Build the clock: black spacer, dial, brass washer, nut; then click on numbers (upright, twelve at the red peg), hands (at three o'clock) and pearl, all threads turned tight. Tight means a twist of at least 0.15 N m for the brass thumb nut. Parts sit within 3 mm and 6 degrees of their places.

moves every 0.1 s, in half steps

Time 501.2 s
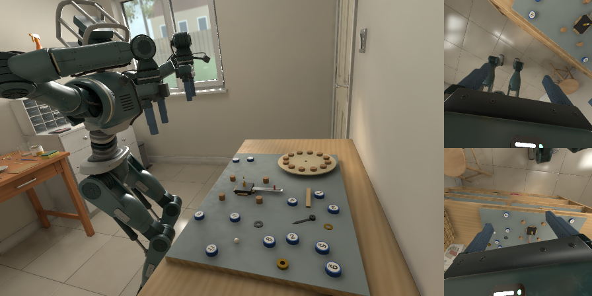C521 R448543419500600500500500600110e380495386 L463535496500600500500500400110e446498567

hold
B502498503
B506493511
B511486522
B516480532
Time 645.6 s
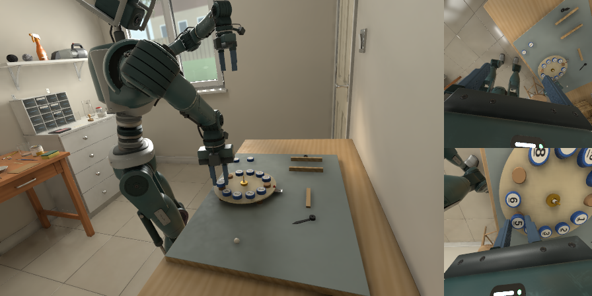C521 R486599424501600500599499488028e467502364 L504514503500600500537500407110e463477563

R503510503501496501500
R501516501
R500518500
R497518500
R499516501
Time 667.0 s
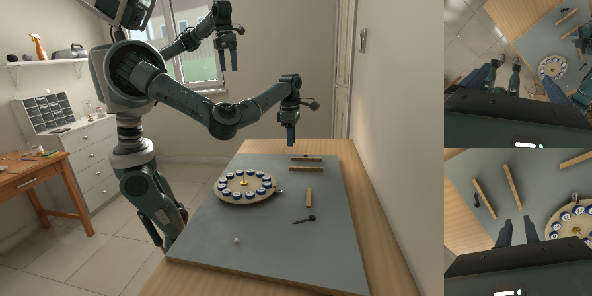C521 R555582457499600499464499407025e496542410 L504514503500600500537500407110e463477563

R572458587501412499500
R570458585500414500500
R564460580500420500500
R557466570501430499500
R541478547501452499500
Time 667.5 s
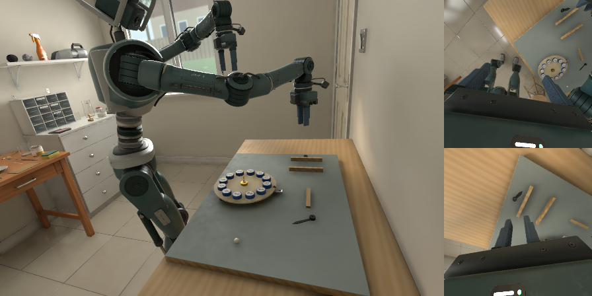C521 R572572478500600500534500406025e508525436 L504514503500600500537500407110e463477563

R521488524500474497500
R508498509
R501500501500498500500
hold
hold
R500502500
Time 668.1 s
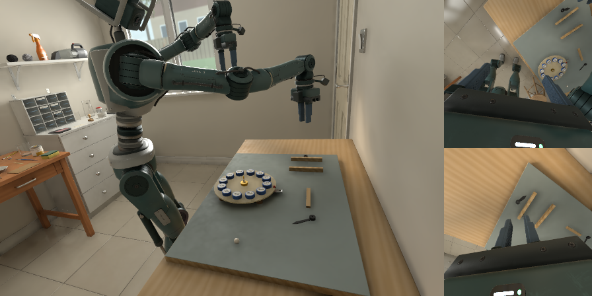C521 R574571480500600499541499409025e509521442 L504514503500600500537500407110e463477563

hold
R500504500 L500504500
R500514500e499518501 L500514500e500514500
R500528500e500534500 L500528500e500528500
R500544500e500544500 L500542500e500542500
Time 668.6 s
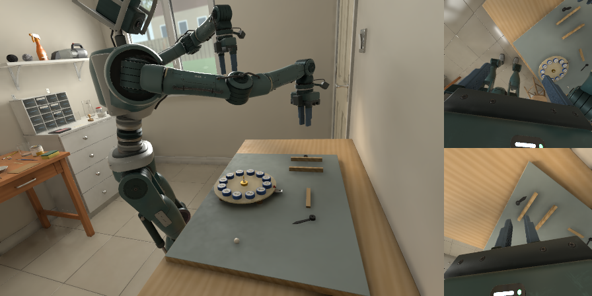C521 R574576480500600500541500409025e509525442 L504518503500600500537500407110e463480564

R500550500e500546500 L500550500e501548501
R500554500e499548501 L500554500e501548501
R501550501e499546501 L500550500e501546501
R501544501e500544500 L500544500e500544500
R500542500e500544497 L500542500e500544500
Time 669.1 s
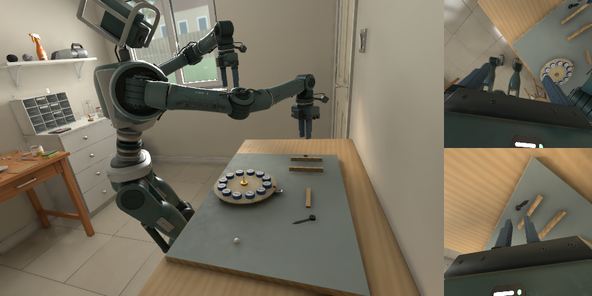C521 R574589480500600500541500409025e509537442 L504532503500600500537500407110e463493564

R500542500e500546497 L500542500e500544500
R500546500e500546500 L500546500e500546500
R500546500e500546500 L500546500e500546500
R500540500e501544499 L500540500e500542497
R500526500e501536499 L500528500e499534496
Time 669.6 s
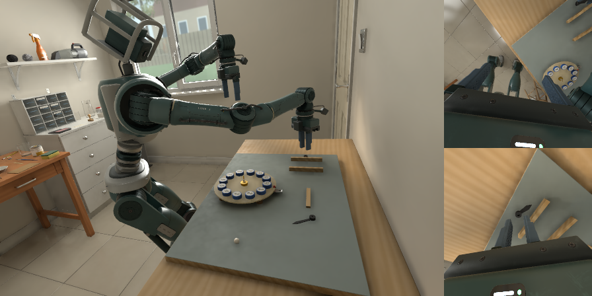C521 R574601480500600499541499409025e509550442 L504543503500600500537500407110e463505564

R500510500
L500502500
R500500500
hold
hold
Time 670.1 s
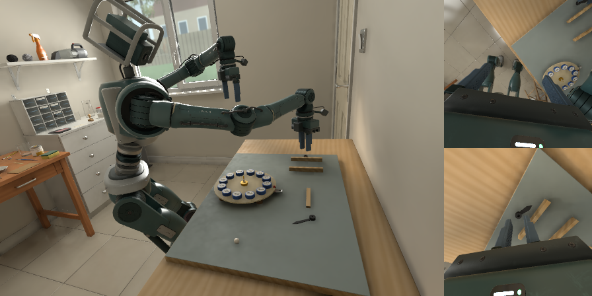C521 R574601480500600500541500409025e509552442 L504544503500600500536500407110e463507563

R500522500500498500500
R501540499
R501540499
R500526500
R500514500
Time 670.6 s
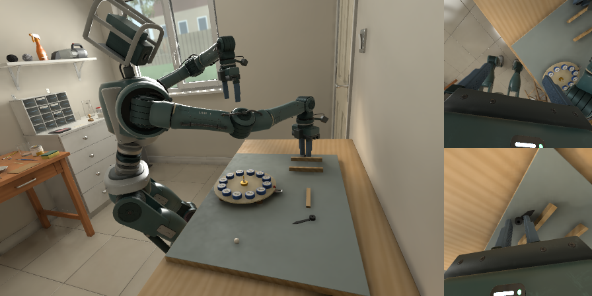C521 R574609480500600500542500409025e508554443 L504544503500600500536500407110e463507563

R500508500
hold
hold
R501500499500500500475
hold
R500500500
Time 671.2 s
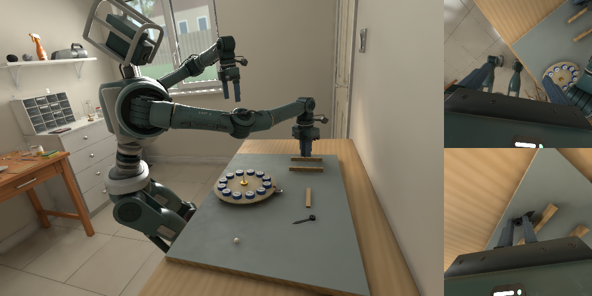C521 R574609479500600500542500409015e508554443 L504544503500600500537500407110e463507563

hold
hold
hold
R499480499
R497458497500502500500
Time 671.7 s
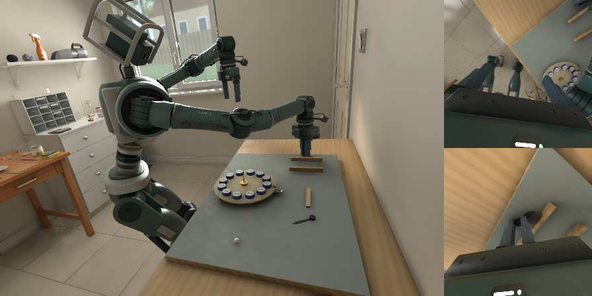C521 R574606479500600499542499409014e508554443 L504544503500600500537500407110e463507563

R480442486501510499500
R461440471501520501500
R437448450501532501500
R420456436501540501500e481520387
R409474427501546501500e473504370
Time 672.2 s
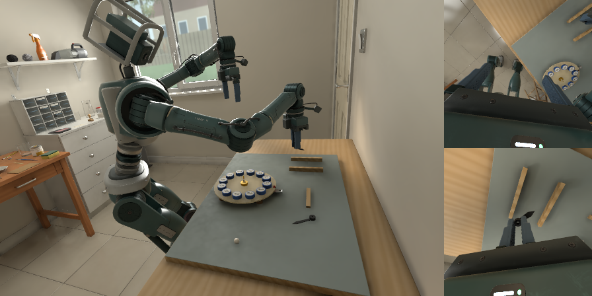C521 R559592468502600500517500401014e507558422 L504544503500600500537500407110e463507563

R403490424500550503500e466480365
R399502423500550503500e457466368
R399504423501550504500e446470379
R399504423501550504500
R402502423501550501500
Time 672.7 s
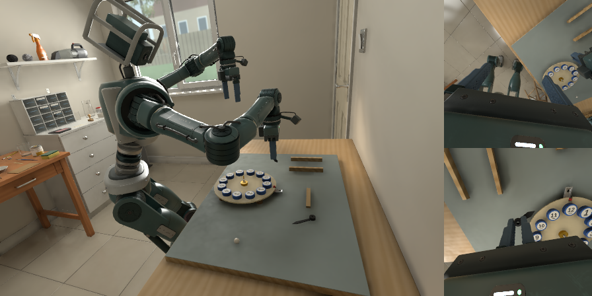C521 R533592447501600500472500404014e494552388 L504544503500600500536500407110e463507563

R403502422501550501500
R402500423500552503500
R407500429500548503500
R416500434501542501500
R441502451501530501500
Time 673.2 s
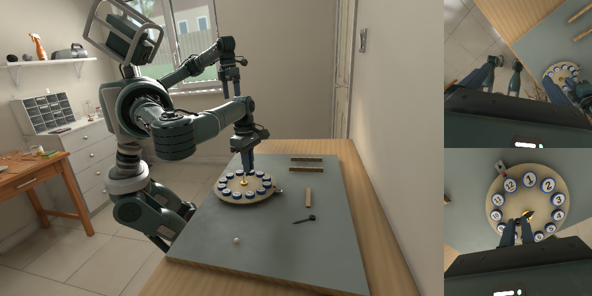C521 R509592428501600500435501424014e470536366 L504544503500600500537500407110e463507563

R468502473500518500500
R487502490499508501500
hold
hold
hold
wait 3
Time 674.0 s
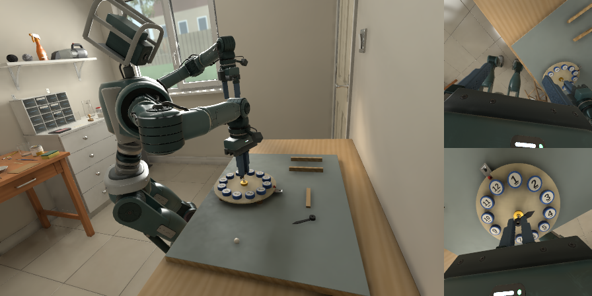C521 R506592426500600500431500427014e466531364 L504544503500600500537500407110e463507563

R499504501501502499500
R496506501
R496510501
R499514501
R500518500
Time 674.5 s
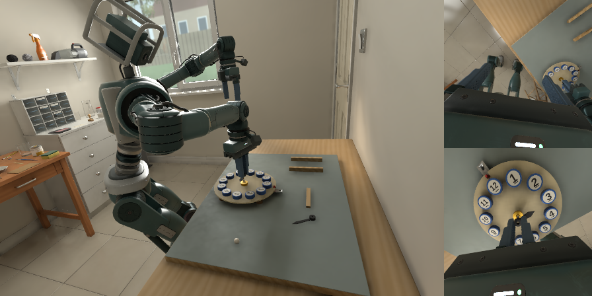C521 R506595427501600500431501428014e465531364 L504544503500600500537500407110e463507563

R500516500
R500512500
R500510500
hold
hold
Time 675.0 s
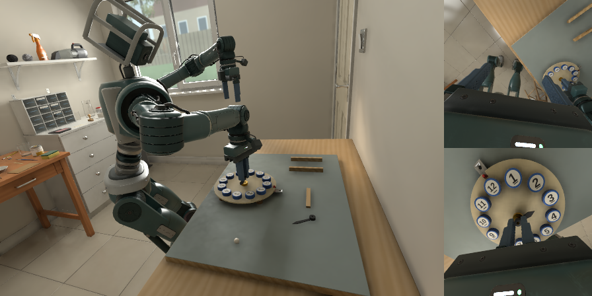C521 R506598427501600500431501428014e466531364 L504544503500600500537500407110e463507563

hold
R500500500
R499502501
R499506501
R500508500
R500506500
hold
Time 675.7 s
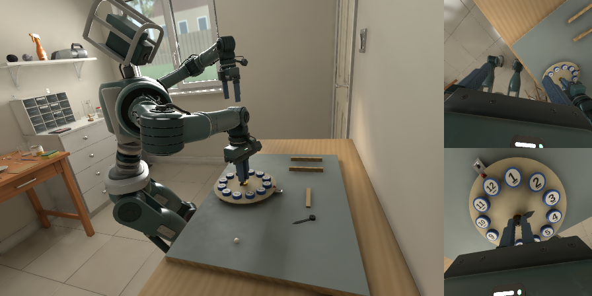C521 R505599427501600500430501428014e466532364 L504544503500600500537500407110e463507563

hold
R500502500
R500506500
R500510500
R500512500
R500514500
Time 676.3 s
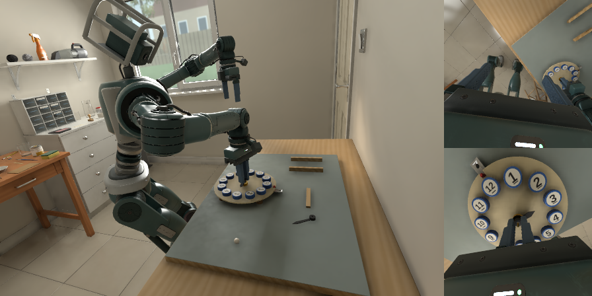C521 R505600427501600500430501428014e466532364 L504544503500600500537500407110e463507563

R500518500
hold
R500518500
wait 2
R500508500
R500502500501500501510
R500500500
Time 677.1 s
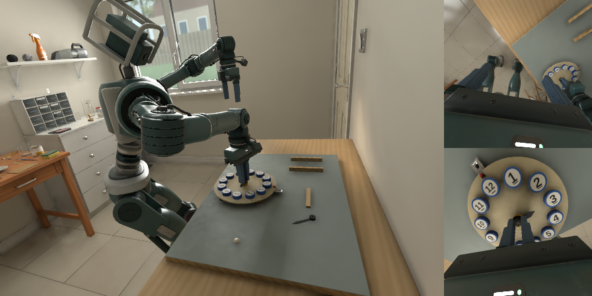C521 R506600427501600500431501428014e466532364 L504544503500600500537500407110e463507563

hold
hold
R500496500
R501474499
R507454493500502500500
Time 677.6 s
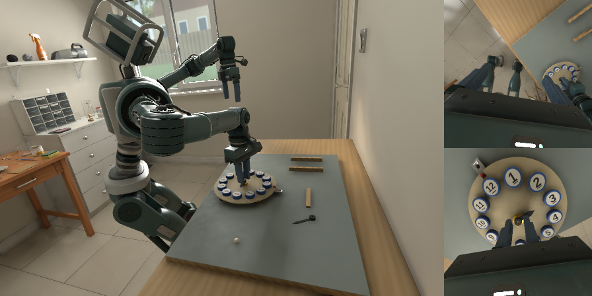C521 R506598427500600501430501428024e466532364 L504544503500600500537500407110e463507563

R526464472500504500500
R550484448500506500500
R568498427500508500500
R577502416500510500500
R581502411499510501500
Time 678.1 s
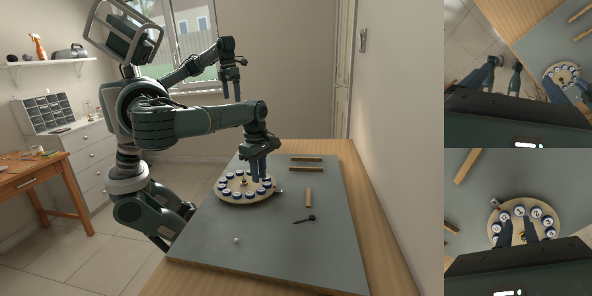C521 R519593412500600501426501433024e463528363 L504544503500600500536500407110e463507563

R583506413500510500500
R583526413499510499500
R583542413499510499500
R576540420499510499500
R566530430499508499500
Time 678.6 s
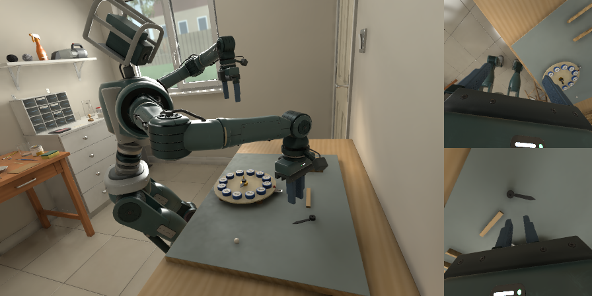C521 R541600389500600501420500440024e470536366 L504544503500600500537500407110e463507563

R544518454499506499500
R526512475
R511506492
hold
hold
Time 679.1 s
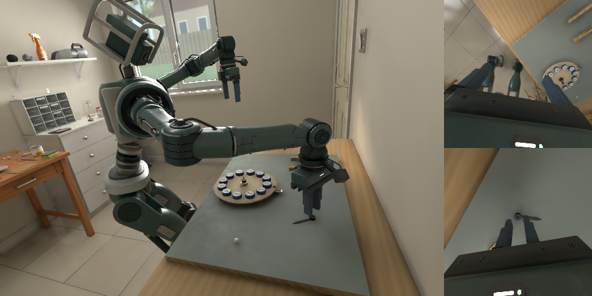C521 R547603382500600501418501442024e474541368 L504544503500600500537500407110e463507563

hold
hold
R501512499497500500500
R501524499
R501528501
R501522501
